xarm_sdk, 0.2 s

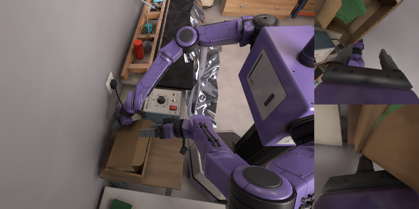R 696 -24 57, 55 19 -81, -33 94 0, 0. L 523 70 207, 86 -19 -47, 49 55 68, 80. Camera 483 394 882, 0 -55 -83, -100 2 -2
right.set_servo_cartesian([696.1, -24.5, 56.9, 179.9, 35.8, -160.8])
right.set_gripper_position(0)
left.set_servo_cartesian([522.6, 69.8, 206.7, 124.7, 34.8, 98.9])
left.set_gripper_position(725)

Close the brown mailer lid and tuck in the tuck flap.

right.set_servo_cartesian([696.6, -24.6, 56.0, 180.2, 36.1, -160.7])
right.set_gripper_position(26)
left.set_servo_cartesian([533.7, 68.2, 199.4, 124.7, 34.8, 98.4])
